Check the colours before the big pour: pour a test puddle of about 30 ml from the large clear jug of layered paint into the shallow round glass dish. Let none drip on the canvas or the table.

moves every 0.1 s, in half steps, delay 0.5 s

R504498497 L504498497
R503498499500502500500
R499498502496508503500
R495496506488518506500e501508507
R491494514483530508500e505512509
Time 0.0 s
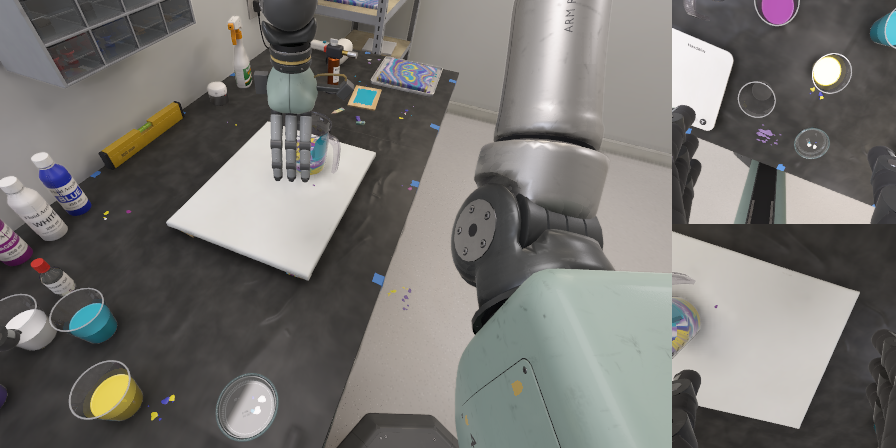C549 R486594377500600499498499400126t500425645i523574647m500574647r477574647e561507368 L431576261501600500502500600126t500576645i523426647m500426647r477426647e493507213

R488492521478542509500e508518515
R484490530468554511500e513524519
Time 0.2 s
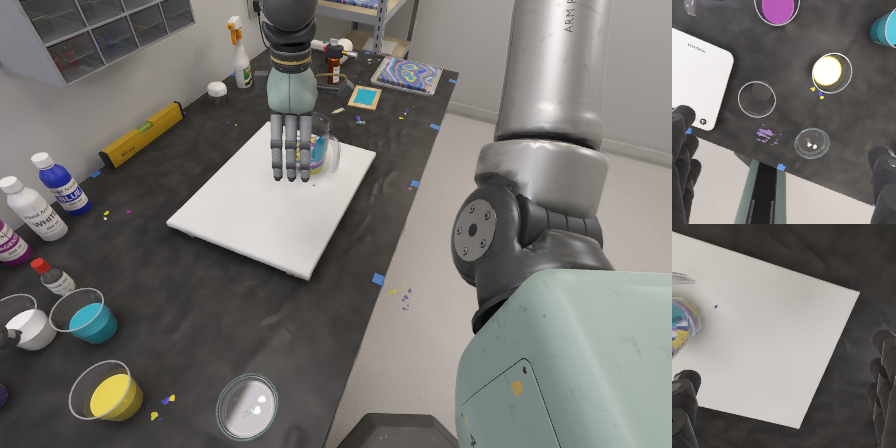C549 R487594377500600499498499400126t500425645i523574647m500574647r477574647e561507368 L431576261501600500502500600126t500576645i523426647m500426647r477426647e493507214

R483488541461564512500e516530523
R485484555457570511500e517536524
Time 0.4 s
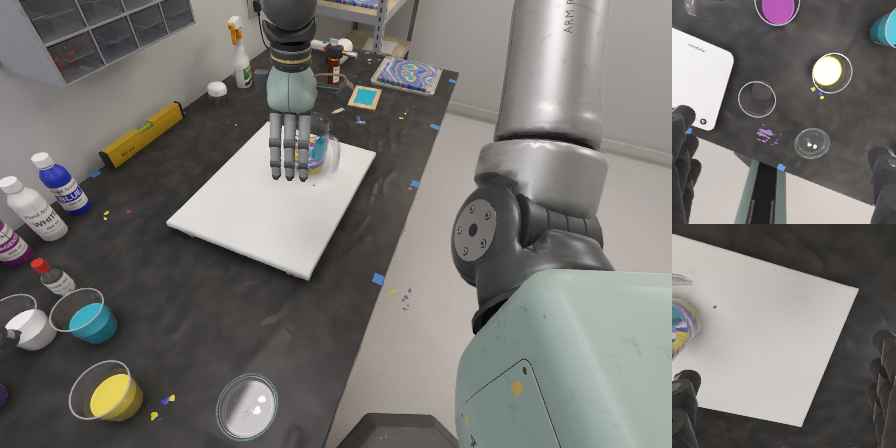C549 R486593378498600495492495400126t500425645i523574647m500574647r477574647e561508369 L431576261501600500502500600126t500576645i523426647m500426647r477426647e493507214

R491482566453574511500e517540526
R497482576447576508500e518544528
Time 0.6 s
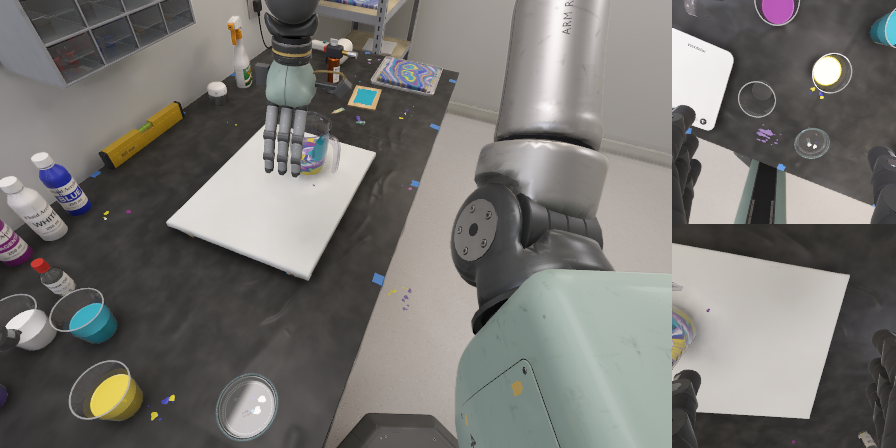C549 R484593381492599485472483405126t500425645i523574647m500574647r477574647e563509370 L431576261501600500502500600126t500576645i523426647m500426647r477426647e493507214

R507484588442576506500e515548529
R518488597441574503500e513552528
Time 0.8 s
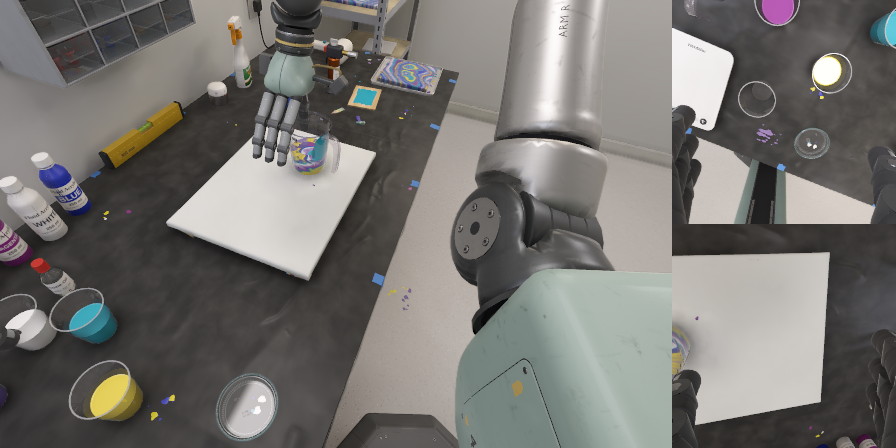C549 R482592384485596476456472415126t500425645i523574647m500574647r477574647e565512372 L431576261501600500502500600126t500576645i523426647m500426647r477426647e493507214

R532492601440570500500e509556527
R544496598439564498500e508556526
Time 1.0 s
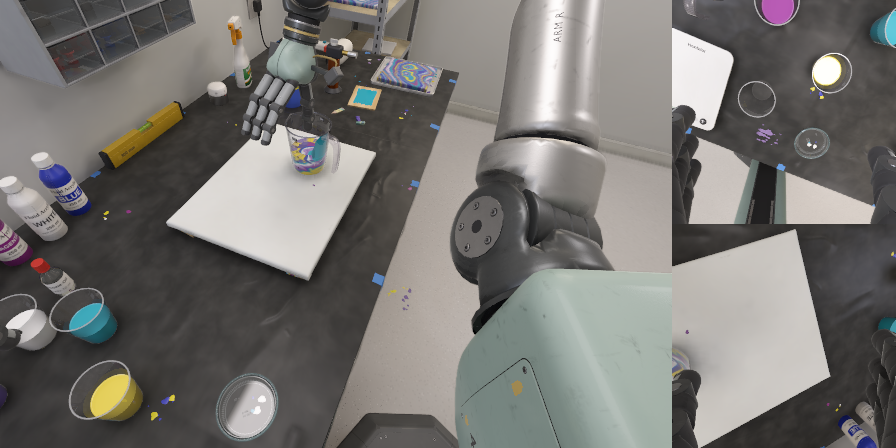C549 R480590392474590465436456437126t500425645i523574647m500574647r477574647e567517375 L431576261501600500502500600126t500576645i523426647m500426647r477426647e493507214

R554500592441558494500e504554524
R562504585443552490500e500552522
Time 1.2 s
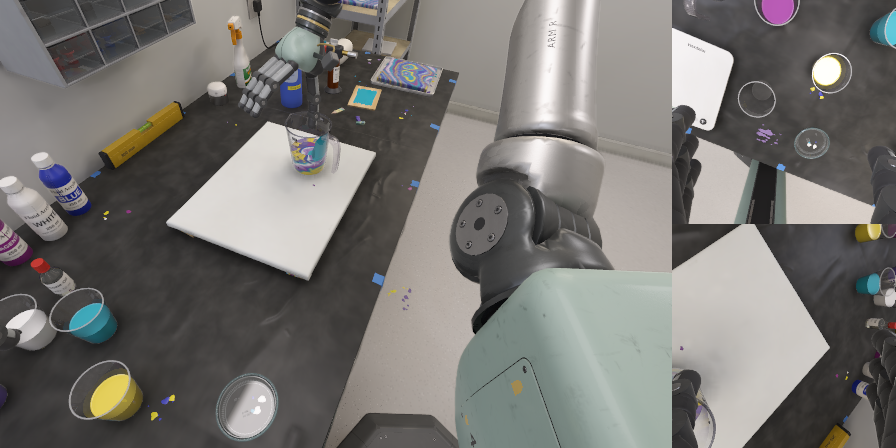C549 R480588401461580455423445468126t500425645i523574647m500574647r477574647e569522378 L431576261501600500502500600126t500576645i523426647m500426647r477426647e493507213

R567508574447544490500e500552520
R569510564451536488500e494548517 L502500496
